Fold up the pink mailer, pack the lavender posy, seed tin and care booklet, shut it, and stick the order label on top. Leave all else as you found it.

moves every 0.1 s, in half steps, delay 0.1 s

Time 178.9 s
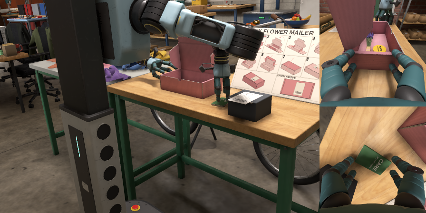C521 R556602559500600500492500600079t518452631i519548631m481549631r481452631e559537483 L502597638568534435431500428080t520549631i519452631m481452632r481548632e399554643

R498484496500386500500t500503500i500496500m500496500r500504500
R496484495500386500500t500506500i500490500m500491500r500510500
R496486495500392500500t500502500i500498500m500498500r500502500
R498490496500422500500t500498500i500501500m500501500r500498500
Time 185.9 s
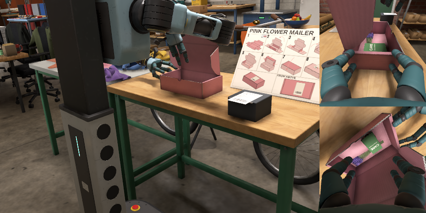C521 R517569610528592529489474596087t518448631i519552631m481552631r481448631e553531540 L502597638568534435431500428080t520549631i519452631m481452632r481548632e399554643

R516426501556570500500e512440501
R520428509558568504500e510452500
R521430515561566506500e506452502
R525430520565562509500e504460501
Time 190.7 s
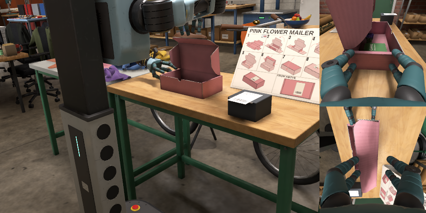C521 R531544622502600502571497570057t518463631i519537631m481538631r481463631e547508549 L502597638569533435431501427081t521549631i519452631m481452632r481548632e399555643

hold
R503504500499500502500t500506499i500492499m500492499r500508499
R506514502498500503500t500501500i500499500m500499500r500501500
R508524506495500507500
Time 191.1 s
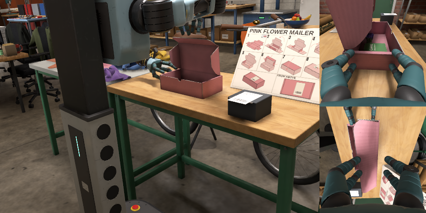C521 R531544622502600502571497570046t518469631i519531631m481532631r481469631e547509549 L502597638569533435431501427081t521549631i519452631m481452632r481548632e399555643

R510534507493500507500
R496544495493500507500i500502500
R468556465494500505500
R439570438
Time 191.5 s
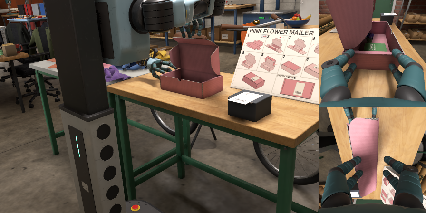C521 R532550623499600498571502570048t518468631i519532631m481533631r481468631e547512550 L502597638569533435431501427081t521549631i519452631m481452632r481548632e399555643

R425586423e537550458
R428592425506500495500e535550454
R442584440518500481500t500499500
R456570455533500467500
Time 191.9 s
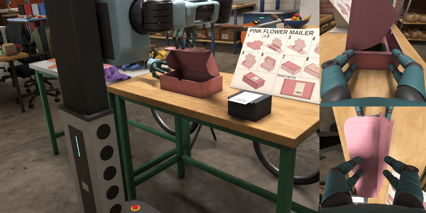C521 R521562612500600499571500570050t518468631i519534631m481534631r481468631e553519543 L502597638569533435431501427081t520549631i519452631m481452632r481548632e399555643

R469560468540498460500m500497500r500499500
R477562477540498460500t500502500i500494500m500494500r500503500
R491562491537498465500t500508499i500491500m500492499r500512498
R505568503527500475500t500511498i500489499m500490499r500517497
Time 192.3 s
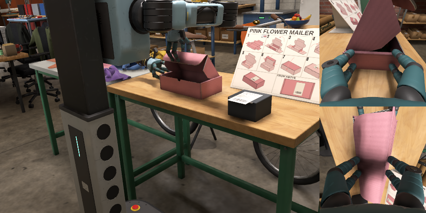C521 R517571608522595521568470567057t518465631i519539631m481538631r481464631e555522539 L502597638568533435431501428081t520549631i519452631m481452632r481548632e399555643

R515570513514500488500i500487499m500488499
R520560517504500498500t500504499i500492499m500493499r500509499
R517542514i500495500m500496500r500505500e496512502
Rt500499501i500499500m500499500r500503500
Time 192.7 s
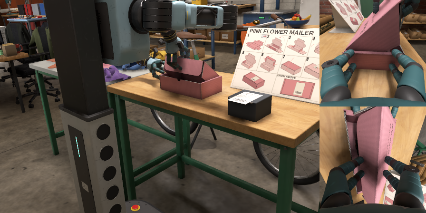C521 R518581609529592528565460564042t518473630i519532630m481531630r481472630e555526539 L502597638568533435431501428081t520549631i519452631m481452632r481548632e399555643

Rt500498501i500502501m500502501r500501500 Lt498497501i500503500m500504500r500496500
Rr500500501
Rt500498500i500501500m500502500
Ri500501500m500501500r500500501
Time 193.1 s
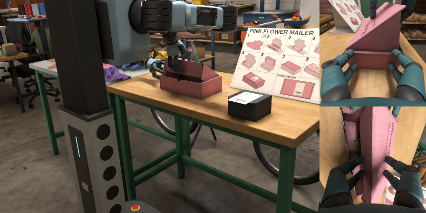C521 R519583610528592528566460564047t518471631i519534631m481533631r481471631e555526539 L502597638568533435430501428081t520549631i519452631m481454632r481545632e399555643

Rt500499500m500501500r500501500
hold
Rr500501499
R503506500t500499500m500501500
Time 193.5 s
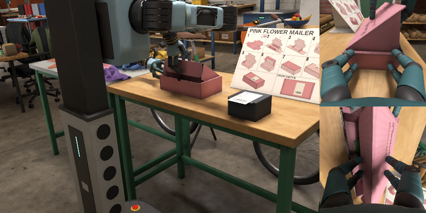C521 R519583610528592528566460564049t518470631i519536631m481535631r481469631e555526539 L502597638568533434430501428081t520549631i519452631m481455632r481545632e399555643

R496518492503502495500i500501500
R484526481505504493500r500501500
R473526469502504497500t500501500i500499500m500499500
R466522464496502502500t500499500i500497500m500497500r500499500
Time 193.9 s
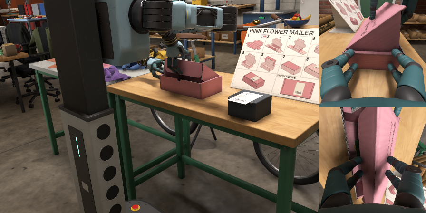C521 R517584609531590530565457563057t518469631i519543631m481542631r481468631e554527539 L502597638568533434430501428081t520549631i519452631m481455632r481545632e399555643

R471524468490502510500t500497500i500494500m500494500r500497500
R478530475484500516500
R486538485482500519500t500501500i500493502m500493502r500502500 Lt497500500i500496500m500495500r500505500
R490546490480498522500t500506500i500483503m500484503r500510499
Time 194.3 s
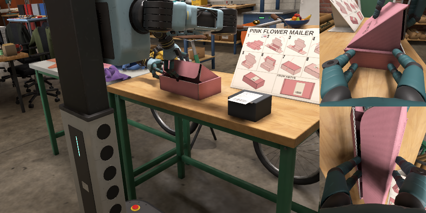C521 R514586605528592527567461563076t518466631i519559628m481557628r481465631e554529539 L501597638568533434431499428080t521550631i519454631m481455632r481545632e399555643

R493550493481498521500t500508500i500478504m500478504r500512499 Lt498500500
R498552496479498519500 Lt497500500
R498554496
R500556497 Lt497501500
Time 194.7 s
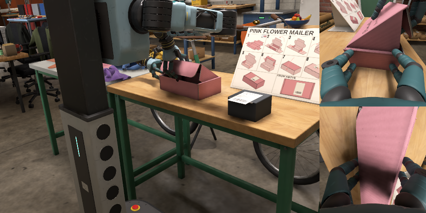C521 R513588604524594524569466564080t518473631i519570625m481569625r481473630e554530538 L501597638568534435431499428083t521549631i519450631m481451632r481549632e399555643

R499554494 Lt497501500
R503502502499500502500 L503502502500500500500t496501500
Rm500467507 Lt496502500
Rr500501500
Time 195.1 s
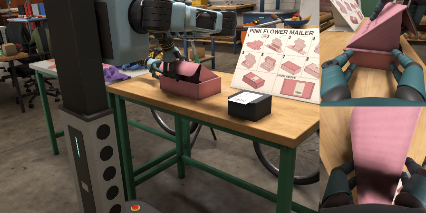C521 R513588604526593526569463563079t518474631i519570625m481569625r481475630e554530538 L501597638568533434431498428084t520550631i519450631m481451632r481549632e400555643

Ri500470505m500470505 Lt496499500
Rt500503499r500506499
Rt500502500i500485504m500485504r500504500 L497502500504502498500
Rt500501500i500499500m500499500r500501500 L499498504506506499500t497498500
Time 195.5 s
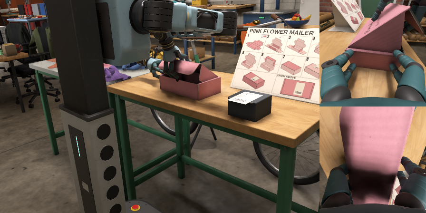C521 R513588605527593527569462562076t518473630i519566627m481565627r481471630e554530538 L502597638568533434431497428085t518552631i519450631m481451632r481549632e399555643

Rt500500501i500501500m500501500 L504494508507512497500t498497500
Ri500499500m500499500 L518494513510520497500
L526502511508522496500
Ri500496502 L523512506507518497500
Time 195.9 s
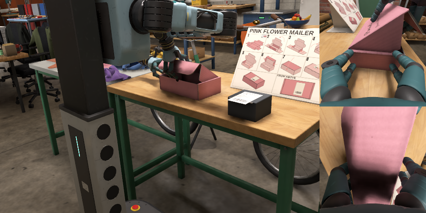C521 R513588604525594525569465563082t518472631i519571625m481570625r481471630e554531538 L503596640564534431426500432084t517550631i519450631m481451632r481549632e405555644

R506500502496502502500t500498499i500497502m500497502r500499500 L514518500t500499500
R510492507496508499500i500496502m500496502 L504520498t500497501
R516486511496512495500t500483499i500502503m500502503r500484500 L501520498t500496501
R518482513500510493500t500479500i500500504m500501504r500477500 L501518498
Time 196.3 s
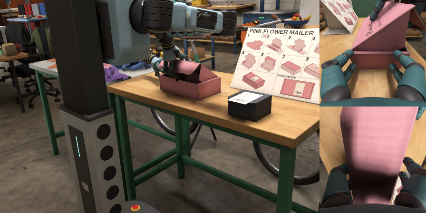C521 R513588605525594523570466562083t518471631i519570625m481569625r481470630e554530539 L505597640559534427422501437086t519552630i519450631m481451632r481549632e409556644

R511482508503506492500i500498505m500498505r500479500 Lt499496501
R496478495502502497500t500489500i500497504m500498503 Lt498495501
R483474483497500505500t500494500i500498502m500500501r500494500
R474468477487500515500m500501499 Lt497494501
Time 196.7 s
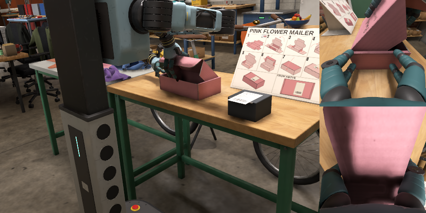C521 R514584606529593523571463559104t518450631i519570630m481570630r481449631e553529540 L505597640559533427422502438086t520552630i519450631m481451632r481549632e410556644

R476464478479500527500t500499500i500495502m500486501r500499500
R480462483473500532500m500483501 Lt497493502
R486462485470500535500t500502501i500493503m500495503r500504501
R490464490469500537500t500506501i500489503m500494504r500509501e500492503 Lt496492501
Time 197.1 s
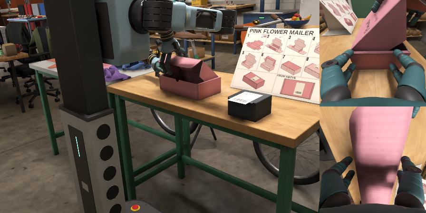C521 R510579602517598512575479563103t518448631i519567631m481563630r481447631e554528540 L505597640559533426422502438086t520552631i519450631m481451632r481549632e410556644

R495470494473500535500t500507501i500490503m500494504r500510501 Lt496492501
R500478500480500525500i500490502m500492503r500509500
R503486502t500504500i500491502m500492502r500506500 Lt496491501
R507494505498500503500t500504499i500491501m500493501r500505500
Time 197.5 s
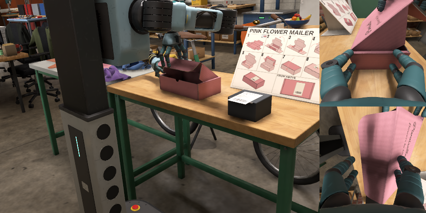C521 R509574601500600499577501564090t518454632i519561633m481560633r481457632e554527540 L505597640559533426422501438086t520552631i519450631m481451632r481549632e410556644

R508500506505500493500i500492501m500493501r500504500 Lt495491501
R511508505513500485500t500504499i500492500m500493500r500505499 Lt495490501
R509514504519500477500t500505500i500492500m500493500r500506500
R506514502525500471500t500505500i500492499m500493499r500506499
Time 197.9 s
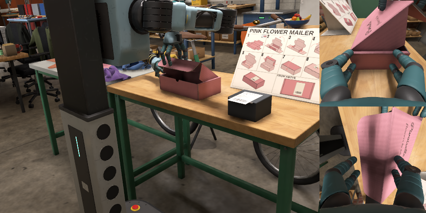C521 R510574602503600502577496564078t518459631i519553633m481553634r481462631e554527540 L505597640559533426422501438086t519552631i519450631m481451632r481549632e410556644

R501512498529500466500t500505499i500493499m500493499r500506499
R498508496532500461500t500505499i500493499m500493499r500506499 Lt496489501
R498510499532500461500t500506499i500493499m500494499r500506499
R505516503529500466500t500506500i500493499m500494499r500507499
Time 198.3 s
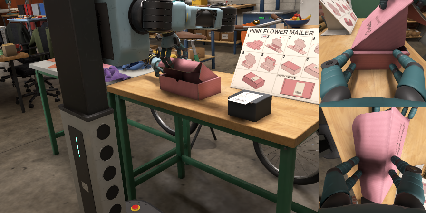C521 R511576602522596517574472561065t518465630i519546632m481546632r481467631e554525541 L505597640559533426422500438086t519551631i519449631m481451632r481549632e410556644

R513522509519500477500t500506500i500493499m500494499r500507499
R520526514510500490500t500506500i500492499m500493499r500508499
R523526519499500502500t500506500i500492500m500493500r500508500 Lt495489500
R527526521492500511500t500506500i500492500m500493500r500508500
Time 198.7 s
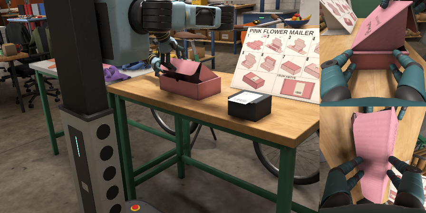C521 R512578604534590527569457557052t518472630i519540631m481540631r481473630e553526541 L505597640559533426422500438086t519551631i519449631m481451632r481549632e410556644

R526524518487500515500t500505500m500494500r500507500 Li500502499
R525522517487500515500i500496500m500496500
R520518514489500512500t500501500i500498500m500499500r500503500 Lt496489501i500503500
R513512509494500508500t500499500i500501500m500501500r500501500
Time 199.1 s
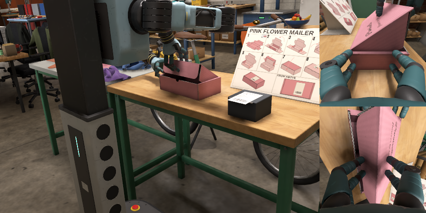C521 R515581606528594522572465560045t518475631i519537631m481537631r481475631e554527540 L505597640559533426422500438086t518550630i519448630m481451632r481549632e410556644

Rm500502500 Li500504501
Rt500499500i500502500m500503500r500500499
Rt500499500i500502500m500503500 Li500504501
Rr500499500
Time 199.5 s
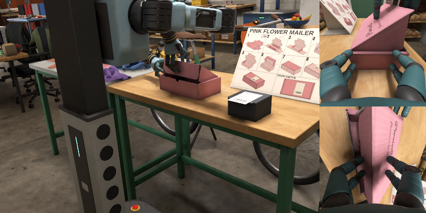C521 R516582607526595520573467560049t518474631i519539631m481539631r481474631e554528540 L505597640559533426422500438086t518551631i519449630m481451632r481549632e410556644

Rm500502500 Li500505501
Ri500501500 Lt496488502
hold
R504506501497500505500m500501500 L503516500
